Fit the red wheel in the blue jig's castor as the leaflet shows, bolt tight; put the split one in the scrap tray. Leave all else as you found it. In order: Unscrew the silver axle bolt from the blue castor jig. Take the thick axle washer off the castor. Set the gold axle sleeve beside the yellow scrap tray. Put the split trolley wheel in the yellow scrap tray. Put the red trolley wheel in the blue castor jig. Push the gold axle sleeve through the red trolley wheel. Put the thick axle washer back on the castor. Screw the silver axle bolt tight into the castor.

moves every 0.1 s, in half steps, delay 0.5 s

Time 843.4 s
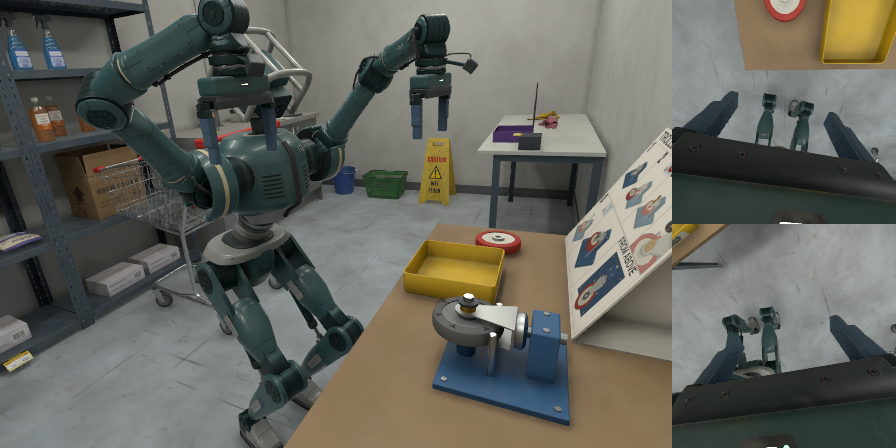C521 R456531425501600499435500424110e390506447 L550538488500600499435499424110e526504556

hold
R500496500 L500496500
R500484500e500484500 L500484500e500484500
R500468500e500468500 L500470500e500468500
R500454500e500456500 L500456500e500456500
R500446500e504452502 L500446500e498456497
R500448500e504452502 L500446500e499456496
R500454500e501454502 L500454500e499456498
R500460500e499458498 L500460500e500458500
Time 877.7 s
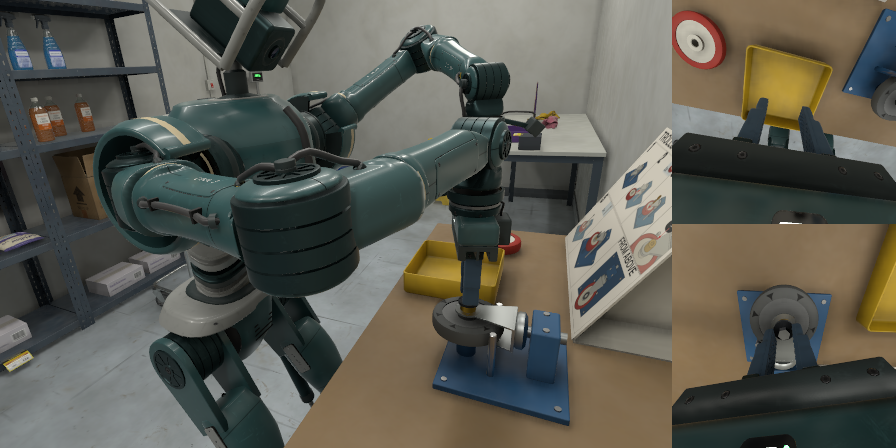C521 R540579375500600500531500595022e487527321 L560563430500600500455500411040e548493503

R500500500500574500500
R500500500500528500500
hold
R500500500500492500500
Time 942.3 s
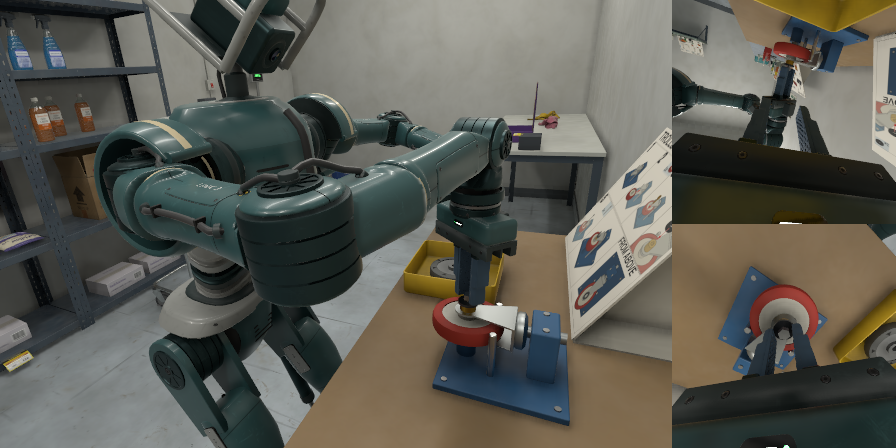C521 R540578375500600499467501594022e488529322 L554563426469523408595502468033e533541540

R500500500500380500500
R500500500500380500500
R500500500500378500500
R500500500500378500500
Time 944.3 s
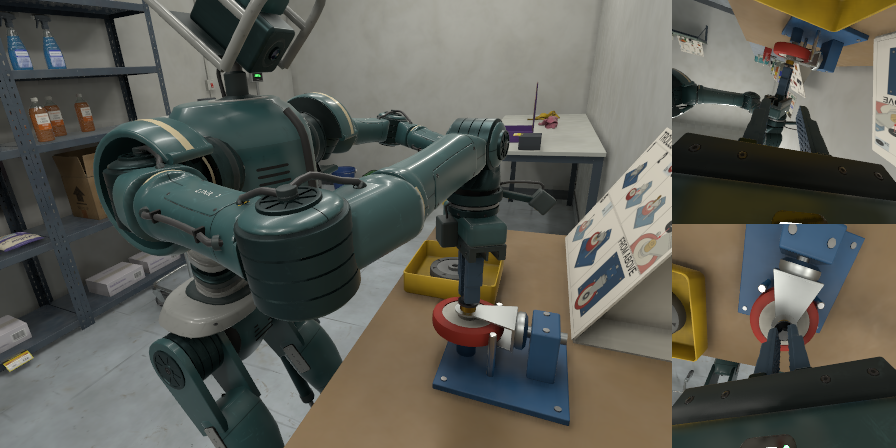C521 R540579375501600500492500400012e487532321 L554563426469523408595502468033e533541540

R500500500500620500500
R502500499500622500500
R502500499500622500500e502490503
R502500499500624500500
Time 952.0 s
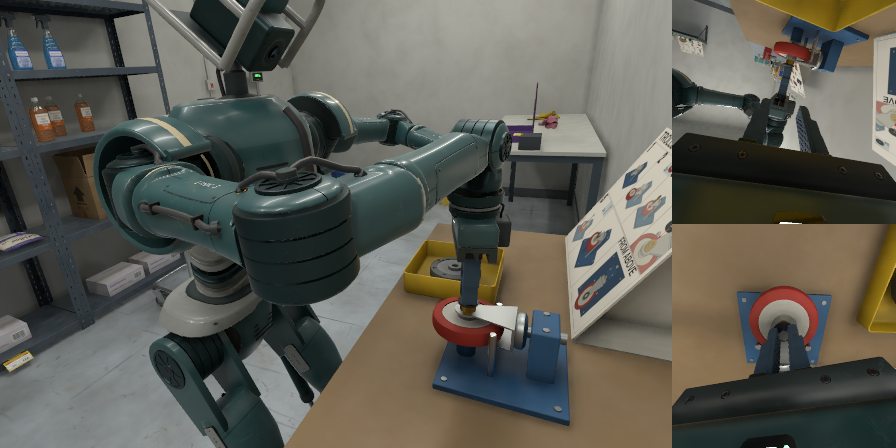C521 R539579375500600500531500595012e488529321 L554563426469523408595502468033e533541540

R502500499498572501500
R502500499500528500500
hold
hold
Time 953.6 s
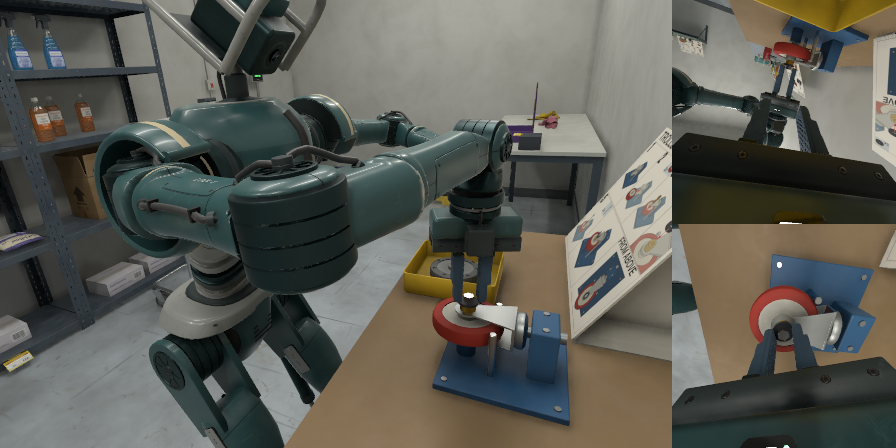C521 R540579375500600501600500496022e487527321 L554563426469523408595502468033e533542540

R500500500500380500500
R500500500499380498500
R500500500500378500500
R500500500500378500500
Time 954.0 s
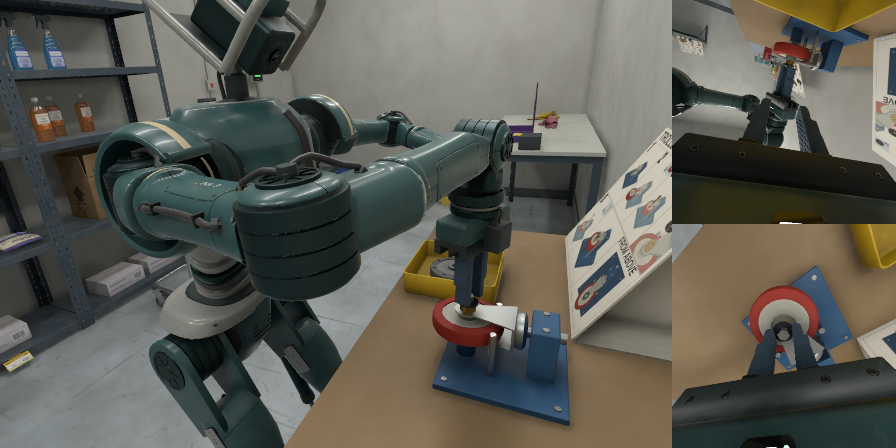C521 R540579375499600500576501565022e488528321 L554563426469523408595502468033e533542540

R500500500502378499500e500498500
R500502500502380499500
R500500497500380500500
R500502500500380500500
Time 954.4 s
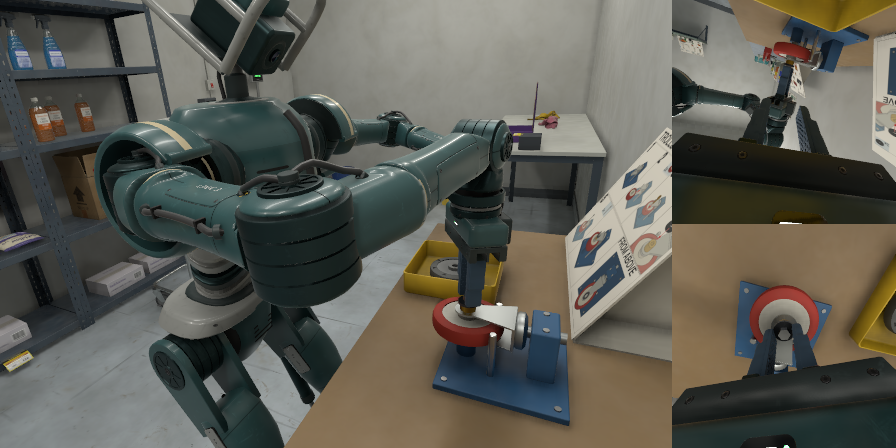C521 R540579375500600499488501599022e488530322 L554563426469523408595502468033e533542540

R501500502500378500500
R500500500500378500500
R500498500500380500500
R500500500500378500500
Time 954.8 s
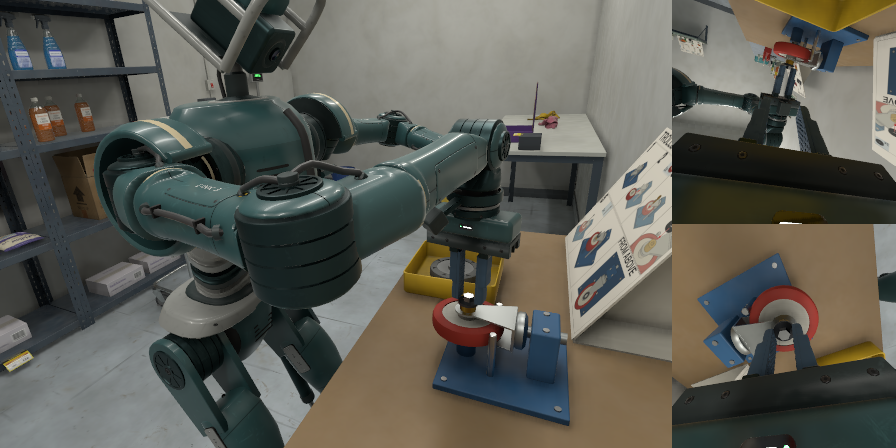C521 R540579375500600499416501554022e488530321 L554563426469523408595502468033e533541540

R500500500500378500500
R500500500500378500500
R500500500500380500500
R500500500500378500500
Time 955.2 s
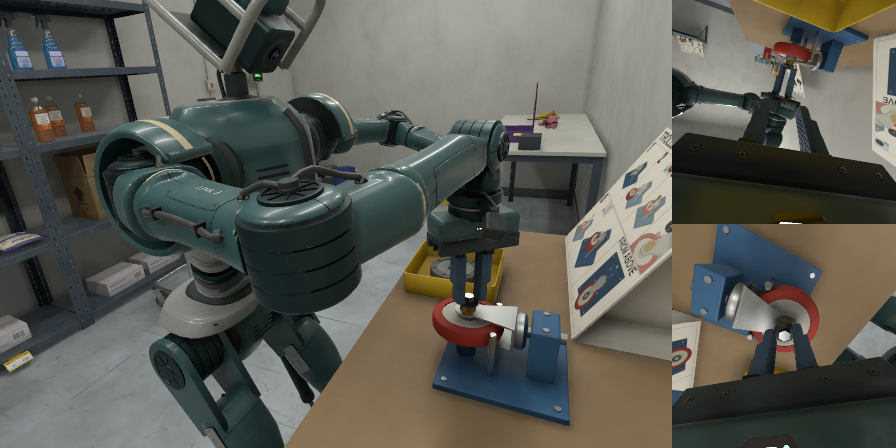C521 R540579375501600499404500472022e488531321 L554563426469523408595502468033e533541540

R500500500500386500478
R500500500500428500500
R500500500500470500500
hold
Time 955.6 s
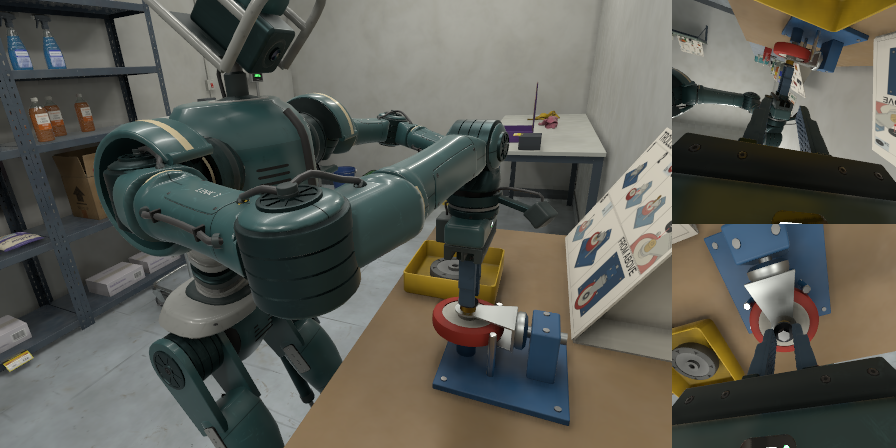C521 R540579375501600499460500408022e487532321 L554563426469523408595502468033e533541540

R499500498500508500500
R499500498500548500500e501494502
R499500498500592500500
R500500500498616501500
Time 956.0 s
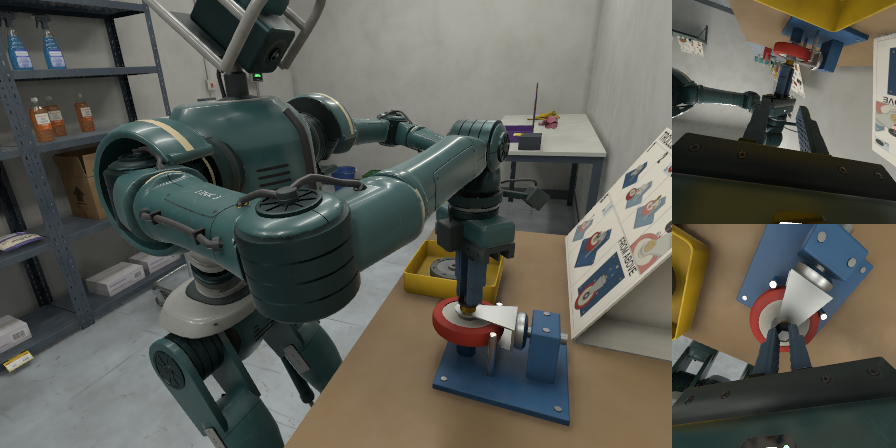C521 R540579375501600500530500405014e487532321 L554563426469523408595502468033e533541540

R500500500498622501500
R500500500500622500500
R500500500500622500500e501494502
R500500500500620500500
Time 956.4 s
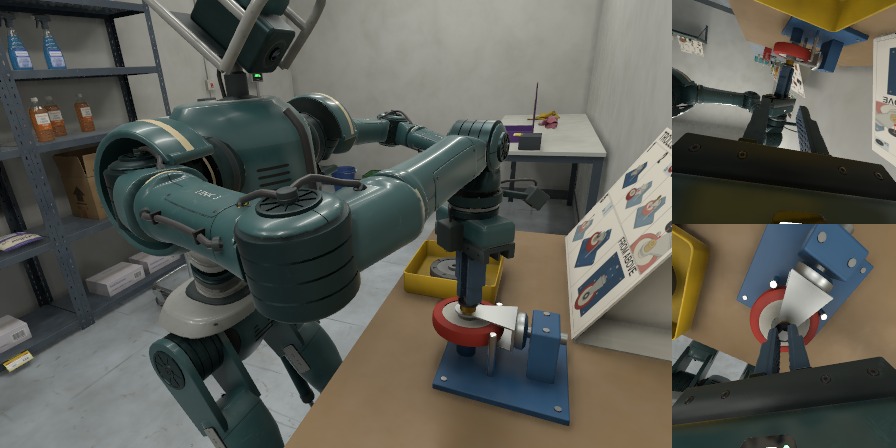C521 R540579375501600500522500403012e487532321 L554563426469523408595502468033e533541540

R500500500500622500500
R500500500500620500500
R500500500500620500500
R500500500500622500500
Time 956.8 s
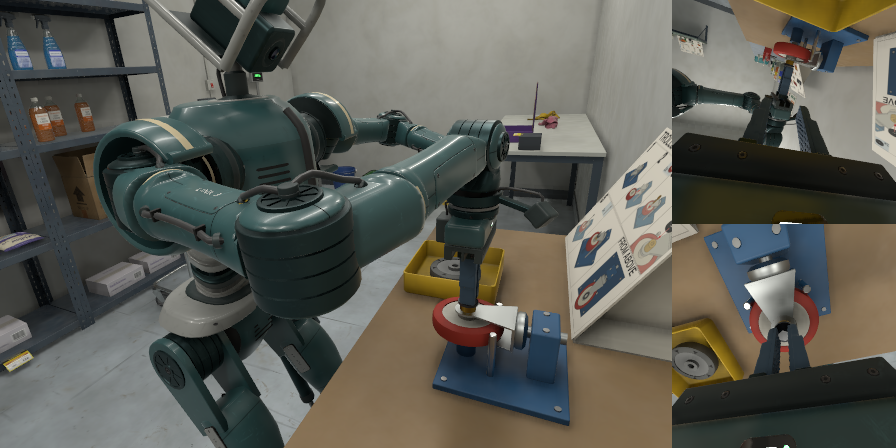C521 R540579375501600499442500419012e488532321 L554563426469523408595502468033e533541540

R500500500500620500500e502492503
R500500500500622500500
R500500500500620500500
R502500499498622501500
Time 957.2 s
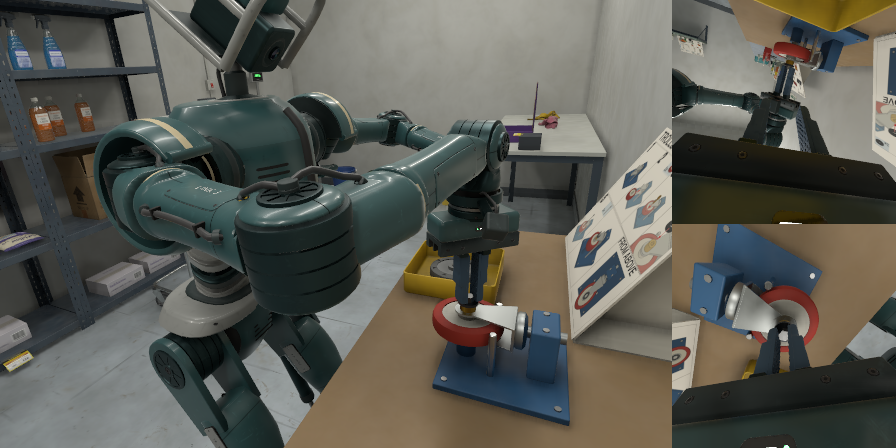C521 R539579375501600499400500491012e488531321 L554563426469523408595502468033e533541540

R502500499498620501500
R502500499500622500500
R502500499500618500500
R502500499500606500500
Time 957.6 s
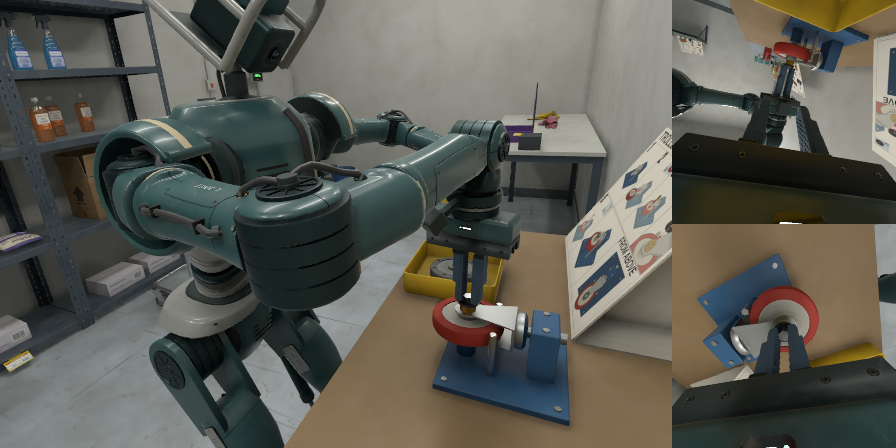C521 R539579375500600499429501570012e488530321 L554563426469523408595502468033e533541540

R502500499500590500500e501492502
R502500499500574500500
R502500499500564500500
R502500499500550500500
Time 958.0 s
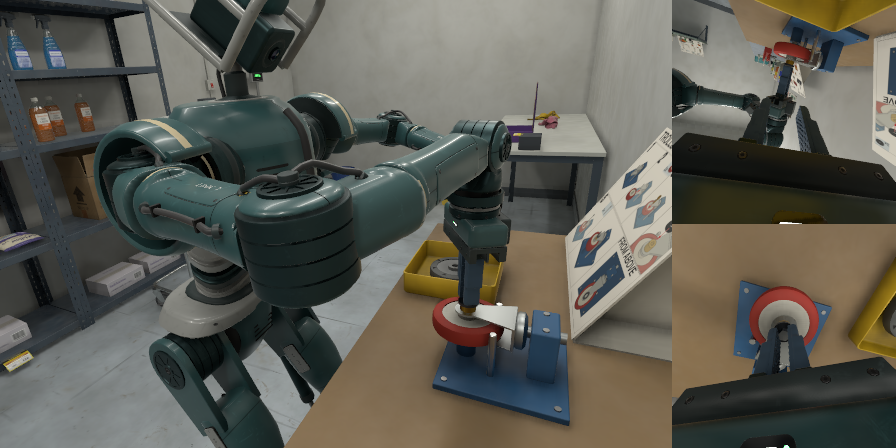C521 R539579375499600500508500600012e488530321 L554563426469523408595502468033e533541540

R502500499498542501500
R502500499498534501500
R502500499500528500500
R502500499500522500500
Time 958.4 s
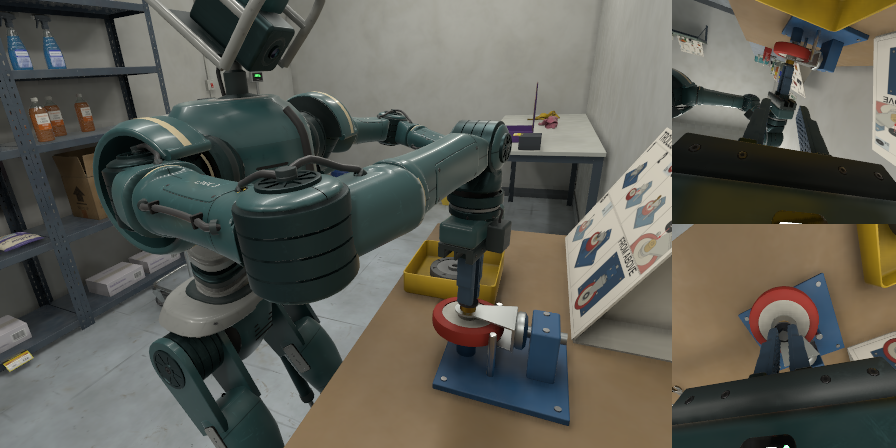C521 R539579375500600500568500573012e487529321 L554563426469523408595502468033e533541540

R502500499500518500500
hold
hold
hold
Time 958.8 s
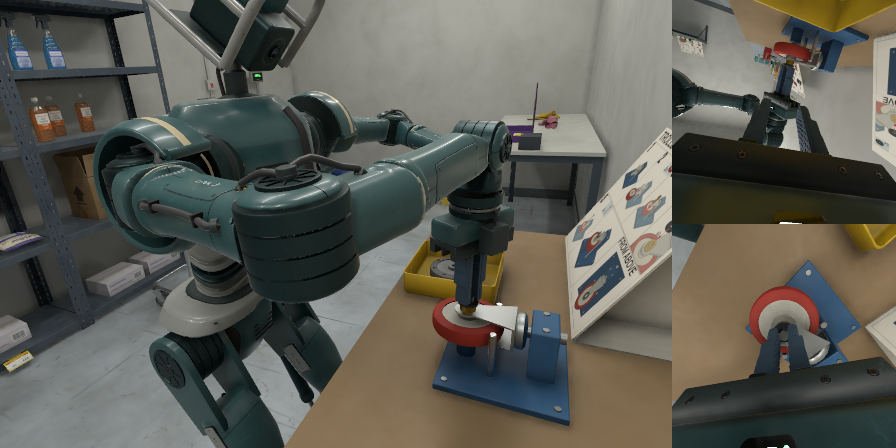C521 R539579375500600500586500551012e488528321 L554563426469523408595502468033e533541540

R502500499500502500518
hold
hold
hold
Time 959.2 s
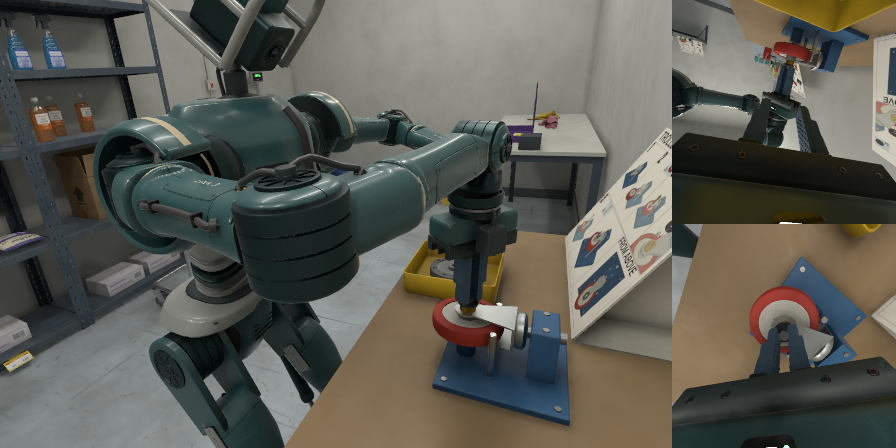C521 R539579375500600501593500537012e487528321 L554563426469523408595502468033e533541540

hold
hold
R500490500500498500540
R500474500
